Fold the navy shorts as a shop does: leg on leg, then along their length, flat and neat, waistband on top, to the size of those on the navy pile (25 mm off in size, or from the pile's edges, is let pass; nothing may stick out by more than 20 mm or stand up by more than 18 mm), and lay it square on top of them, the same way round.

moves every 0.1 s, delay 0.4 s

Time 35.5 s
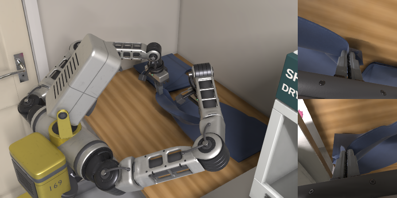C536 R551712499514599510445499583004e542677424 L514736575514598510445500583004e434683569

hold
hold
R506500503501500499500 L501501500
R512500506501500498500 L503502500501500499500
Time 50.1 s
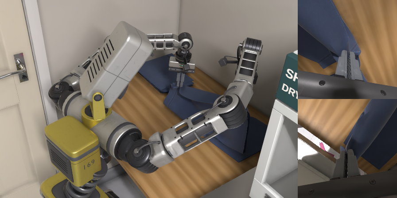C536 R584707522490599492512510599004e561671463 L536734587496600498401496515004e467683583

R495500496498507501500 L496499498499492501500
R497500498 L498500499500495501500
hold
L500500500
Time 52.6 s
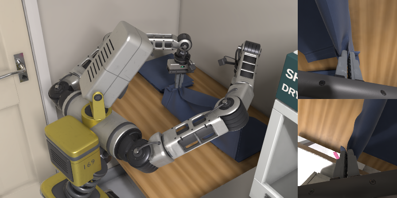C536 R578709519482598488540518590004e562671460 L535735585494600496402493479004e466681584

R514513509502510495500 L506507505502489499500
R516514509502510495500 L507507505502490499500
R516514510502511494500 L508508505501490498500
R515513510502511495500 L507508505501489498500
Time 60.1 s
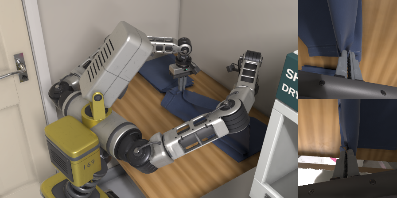C536 R588718524495600497565505576004e563674461 L539739588501600500408501461004e466683584

R487486491496499505500 L493492495499501503500
R489489493497499504500 L494494496499501502500
R493494496498499503500
R498498498 L499500499500500501500
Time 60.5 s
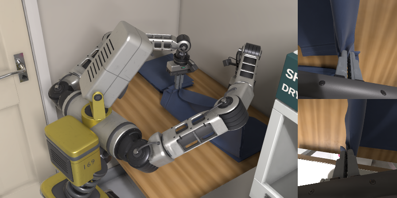C536 R580710519485598491562517576004e561670459 L534735585495600496407494463004e465681584

L500500500
hold
hold
hold
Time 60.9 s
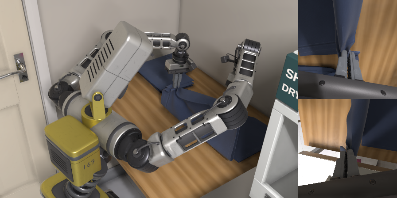C536 R576706517480597487560522577004e560668459 L532733584493600495407492464004e464679584

hold
hold
hold
hold
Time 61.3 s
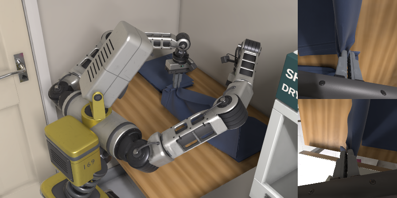C536 R576706517480597487560523576004e560669459 L532733584493600495407492464004e464679584

hold
hold
hold
hold
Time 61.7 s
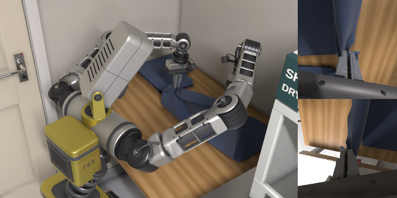C536 R576706517480597487560523576004e560669459 L532733584493600495407492464004e464679584

hold
hold
hold
hold
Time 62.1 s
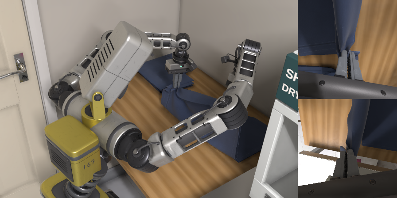C536 R577706517480597487560523576004e560669459 L532733584493600495407492464004e464679584

hold
hold
hold
R500504500 L500502501
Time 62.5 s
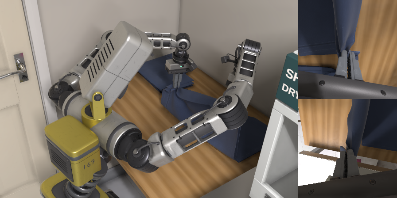C536 R577706517480597487560523576004e560669459 L532733584493600495407492464004e464679584

R501508500 L501504501500501500500
R503511500501500499500 L502505502500501499500
R504511501501501498500 L503505502501500499500
R505511502501501498500 L503505502501500499500
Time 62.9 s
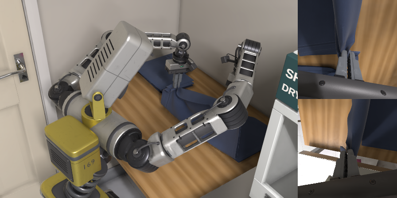C536 R576706517480597487560522576004e560669459 L532733584493600495407492464004e464679584

R506511504502500497500 L504506503501500499500
R508511505502501496500 L505506504501499498500
R510512506503501496500 L506506504
R512513507503501496500 L506507504501500499500
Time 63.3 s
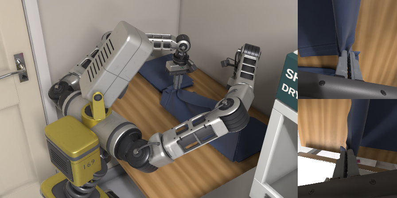C536 R578711517482598488561521576004e562670458 L533736584494600496407493464004e464680584

R513513508502501496500 L507508505502500498500
R514512509502501495500 L507507505
R514513510503501495500 L507507506501499498500
R514514509503501495500 L507508506501499498500
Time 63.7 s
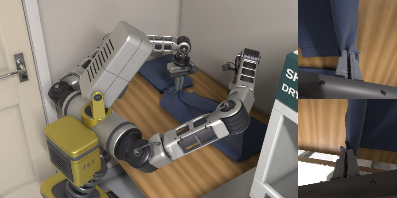C536 R582716519487599492563514576004e563672457 L536738586496600497407495463004e465682584

R514514509503501496500 L507508505502500498500
R514515509503501496500e501503504 L508508505502500498500
R514516508503502496500 L508508506501499498500
R514516508502502496500 L508509506501499498500
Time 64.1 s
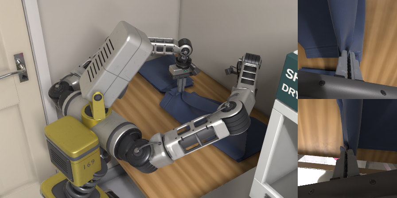C536 R588722523494600496565507576004e564674459 L539742588499600499407499462004e467684584

R514516508502501496500 L508509506502500498500
R514516509503501496500 L508509506502500498500
R514516509503502496500 L508508506502500498500
R514516509503502496500 L507508506501500498500
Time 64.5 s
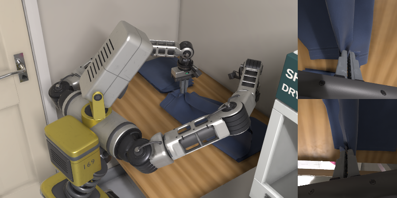C536 R594729527500600500567500574004e564676461 L542746591502600501408502462004e469687583

R514516509503501496500 L507508506501499497500
R515516509503501496500 L508509505502499497500
R514516509503501495500 L508509505502500497500
R514516508503501495500 L508508505502500497500
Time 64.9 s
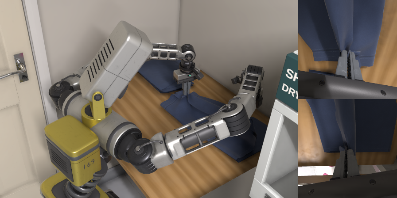C536 R600736531506600504569493573004e566680464 L546749593505600504408506462004e471690582

R514516508503501496500 L507508506502500497500
R514516509503501496500 L507508505502500498500
R514515509503501496500 L507508505502500498500
R513514508503501496500 L507507505502500497500
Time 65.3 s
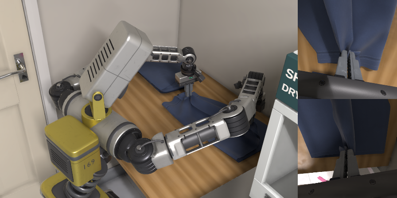C536 R607744535512599508569486571004e567684467 L549753596509599506408511461004e473693582

R513514508503501496500 L506508505502500497500
R512513508503501496500 L506507505502500497500
R512513508502501496500 L506506504
R511513507502501496500 L505506504501500498500
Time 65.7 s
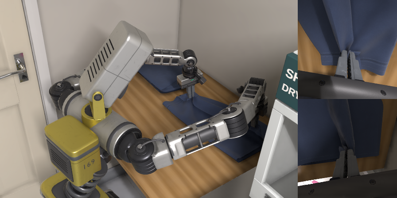C536 R613751539518598512569479569004e567688470 L552757598513599508409515462004e475695581

R511512506502501497500 L505506504502500498500
R510511506502501497500 L505505504502500498500
R509510506502501497500 L505505503501500498500
R508509505502501497500 L504505503501500498500
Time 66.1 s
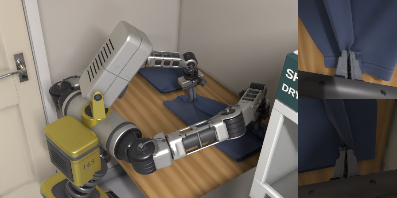C536 R618757542523596515569473567004e567693473 L555760600516598510409519462004e476698580

R507507504 L503504503
R505504503501500499500 L501502502501500499500
R502501501
L500499501
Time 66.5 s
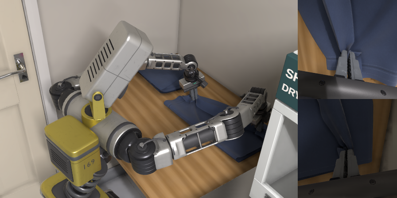C536 R622762545527595517568468566004e567697477 L557763601519597512410522462004e477700579

hold
hold
hold
hold
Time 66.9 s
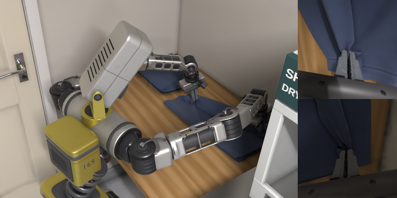C536 R624763546528594519568467565004e567699478 L558763602520597513410524463004e477701579

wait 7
R503500501501500498514 L501500501501500499514
R504500502502500497526 L503499503501500498526
R505499503 L505499503501499498500
R505499504501500498505 L506499503502499498505
R505500505502500497500 L506499504502500497500
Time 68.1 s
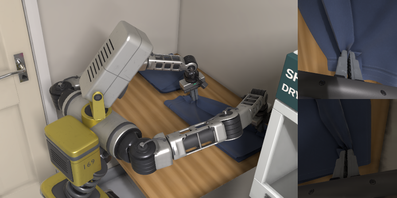C536 R624763546528594519568467565004e567699478 L558763602520597513410524463004e477701579

R507499505503501496500 L507499505503500496500
R509498505503501496500 L509499506504499494500
R511498506504501495500 L510498508504499493500
R512498507504501494500 L511497510504499493500
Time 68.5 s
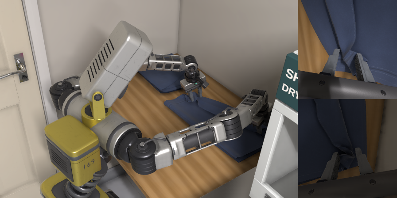C536 R626763547532592521567462564035e567699478 L560763603523596515411528463035e477701578

R513498508504501494500 L512498510504499493500
R512497507504501495500 L512498509504499492500
R510497506504501495500 L510497508504499492500
R507496504504501496500 L507496504503499494500
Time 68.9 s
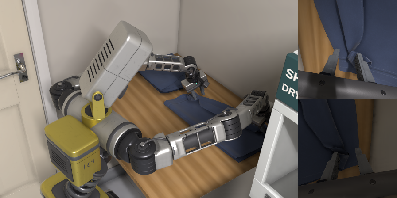C536 R630762549538589525565455562035e566700479 L563762606531593520414536463035e477701579

R503496502503502498500 L504495500502498496500
R500493500501502500500 L502493499500498499500
R498490500500503503500 L501491498498497501500
R495487501500503504500 L500488496497497502500
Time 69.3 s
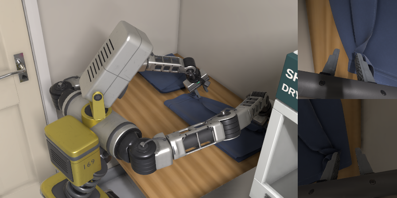C536 R635761552545584529562447558035e566702481 L568761610540588526420548465035e476702580

R493485501499503504500 L499485495497497502500
R491483501499503504500 L497483494497497502500
R489481501499503504500 L496481493497497502500
R487479500499503504500 L495479491496497502500
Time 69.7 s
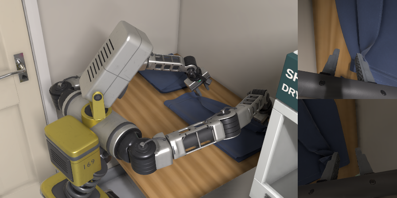C536 R635757553546584529565446554035e566700481 L569758609541587528422549461035e477700579

R485478500500502505500e497482498 L494477489496497502500
R483476499500503505500 L492476488497497502500e495480499
R482477498499503504500 L491477488497497502500
R489486498 L494485492
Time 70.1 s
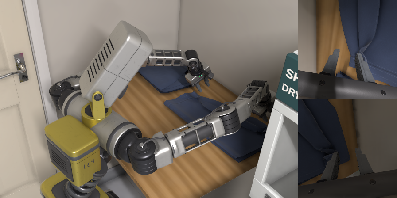C536 R631749553542587526570451551035e565696481 L568750607537589525423545455035e477696578

R496496499
hold
hold
R493511494500500500485 L498500500499498500505
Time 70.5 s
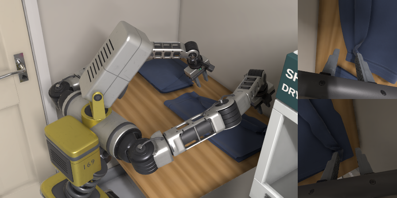C536 R624739553538589524575455549035e564688479 L565739602534591522424541450035e475688577

R486523488500500501465 L496499500498495500510
R485526486 L494498500498494500500
R487524487e508506480 L493499500497494501505
R490522490e507510484 L493500501497493501500
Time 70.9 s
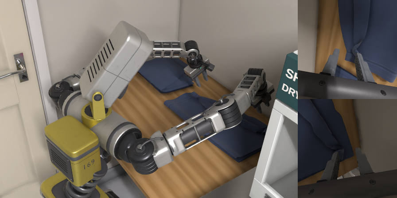C536 R623740552537590524575455549035e564687479 L565739601534592522424540449035e475688577

R493521492 L493499500497492500505
R495520496 L492498500497491500500
R498519498 L492498500496491500505
R501519499 L492499500496491501500
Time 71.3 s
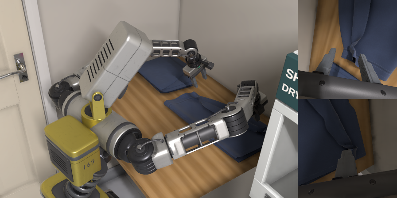C536 R617751547537590524575456549000e567687470 L562739601531593521429538441050e474686578

R502518498500499500500 L491499500496490501505
R502516498 L490499500496490500500
R503513498 L490498499495490500500
R504508498 L490498499495489501500
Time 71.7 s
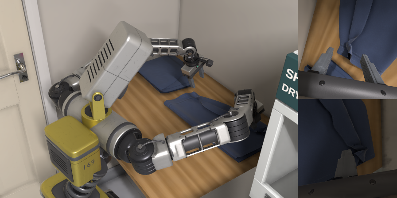C536 R615759545537590524576456549000e568691467 L559738601528594520437534430060e472685580

R505504498501500499500 L490498499495489501500
R507501499501500498500e502507497 L489499499495489501500
R510500500501500498500e502509498 L489499499496489500500
R513500502502500497500 L489500499496488500500
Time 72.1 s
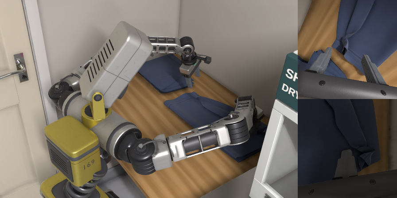C536 R616766544536590524575456549000e569694468 L554737601524595518449528419065e470683581

R515500503502500497500 L489499499495488501500
R517500504502500497500 L489499498494489501500
R518500505502500497500 L489500499495488501500
R518500505502500497500 L488500499496488501500
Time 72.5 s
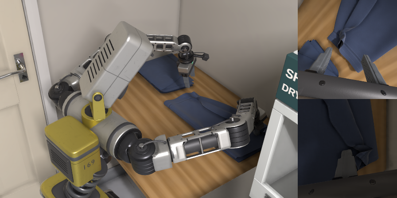C536 R619767544538589525574454549000e570697467 L550737601521596516462523410065e467682583

R518500504 L488500498497488502500
R517500502502500497500 L488500498497487502500
R516500502502500496500 L489500498497488502500
R516500501502500496500 L489500498497488502500
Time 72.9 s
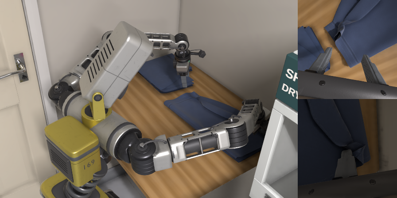C536 R627767546543586528572449547000e569700469 L544737600517598512482515403065e464680585

R517500502503500496500 L489500498497488502500e496493500
R518500501503500496500 L489500498497488502500
R517500500503500496500 L489500498498488502500
R517500500503500495500 L489501498498489502500
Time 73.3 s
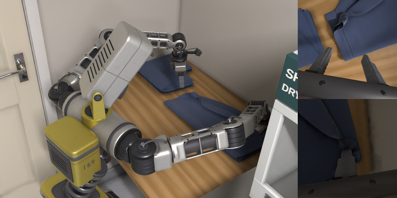C536 R635767547547583531569444546000e569703472 L539737599512599510500510401065e461679586

R516500500503500495500 L490500497497489502500
R513499501503500496500 L490499498497489502500
R510499501503500496500 L490500498498490502500
R506499500502500496500 L491500497498490502500
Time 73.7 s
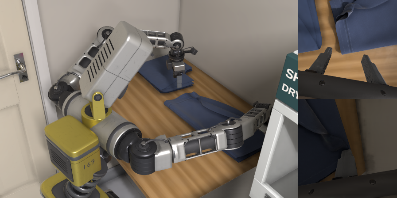C536 R643767547551579534566438543000e568707475 L534737598508599508518506402065e459676586

R503499499 L492500497497491501500
R499494501 L492500498498491501500
R495489502 L492500498498492501500
R491484502500501501500 L492500498498493501500
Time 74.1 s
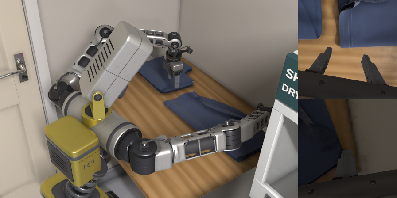C536 R648766547556574538561432540000e568710476 L530737597504600505534504406065e457675587

R489482503 L493500498498493502500
R486479504499500501500 L494500498499493502500
R485480504 L495500498499494501500
R490487502499500501500 L496500499
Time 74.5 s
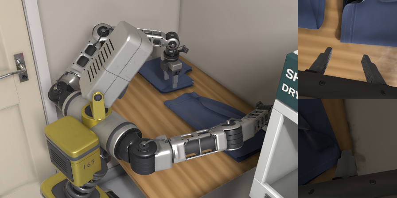C536 R647763548557573538561432540000e568707475 L526737596502600502546501411065e454674588

hold
hold
hold
hold
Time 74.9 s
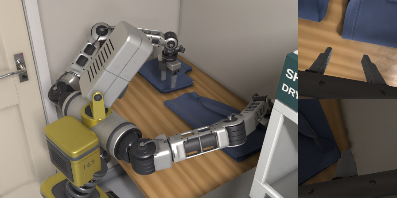C536 R641754549556574537562433541000e569700472 L524737595500600500554500416065e453673588

R498512495499500502500 L499500499
R497525490498500504500 L497500498
R498527490497500505500 L495500498
R498521494497499505500 L494500498
R497514498497499505500 L494500498
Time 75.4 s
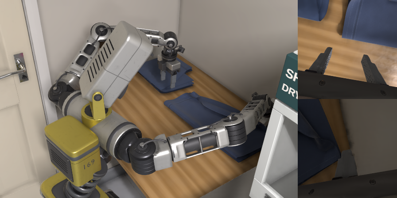C536 R641754549556575536562433541000e569699472 L524737595500600500554500416065e452673588

R497507502498499504500 L494500497
R493503509498498502500 L493500496
R488501516499496501500 L492500496
R483500522500496501500 L492500496
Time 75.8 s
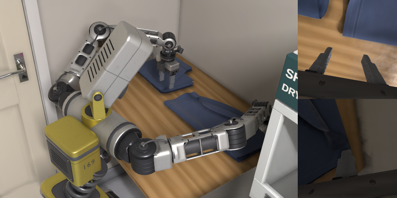C536 R640765545550580534567439544000e569704471 L522737595500600500554500416065e450672589

R481500522500496501500 L492499496
R480500521499496500500 L492499496
R481500520499496500500 L491500496
R481500519500495500500 L491500496
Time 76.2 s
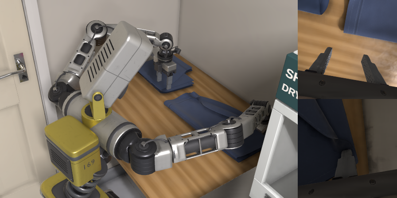C536 R636767549546582533567443548000e568705475 L519737593500600500554500416065e447671590

R481500519500495501500 L492500496500499500500
R481499519500495501500 L492500495
R480500519500495500500 L492500496e493495499
R479500518500495500500 L492500496
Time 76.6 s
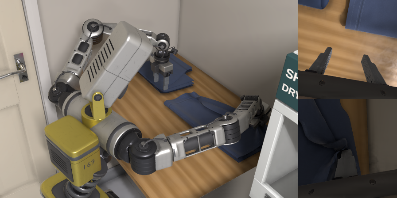C536 R629767558544583535565444552000e566705480 L516737591500600500554500416065e444670591

R479500518499496501500 L492500496
R479500519500496500500 L493500497
R479500519501495500500e494495510 L494500497
R479500518501495500500e494495510 L494500496
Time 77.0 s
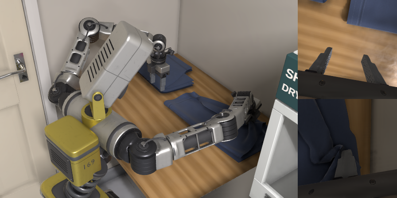C536 R619766567540583538561445557000e565705484 L511737589500600500555500416065e440668591

R479499519500495499500e493499510 L494500497
R478500519500495499500 L495500498
R478500519501495500500 L496500499
R478500518501495500500 L498500499
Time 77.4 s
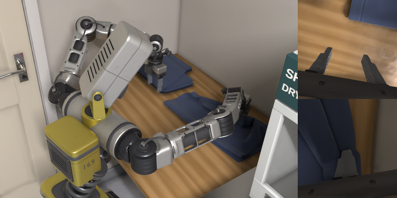C536 R610767575537583541557445561000e562704488 L508737588500600500555500416065e437667591

R478500518501495499500
R479500519501495499500
R479500518500495500500
R479500518500495500500
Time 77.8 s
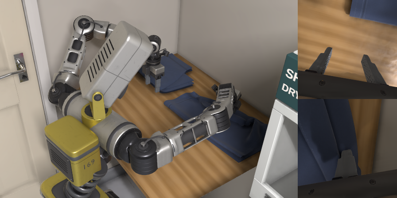C536 R600766584534583544552444565000e559704493 L506737587500600500555500416065e435667591

R480500518501496499500
R481500517502496499500
R481500517502496499500
R480500517502497499500
